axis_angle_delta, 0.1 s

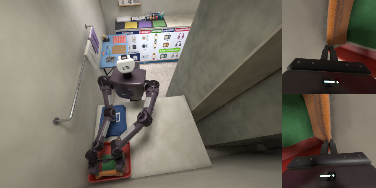R 788 -134 159, 59 16 -79, 76 22 61, 8. L 734 52 159, 59 17 -79, -76 -22 -61, 7. Base. Camera 609 214 1212, -51 -10 -85, -16 99 -2

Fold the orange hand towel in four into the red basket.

right position: -0.1 0.0 -1.0; rotation: 0.14 -0.99 0.01 1.1; gripper: 0.6
left position: 0.0 -0.1 -1.0; rotation: 0.47 -0.88 -0.01 0.7; gripper: 0.4
base: 0.0 0.0 0.0
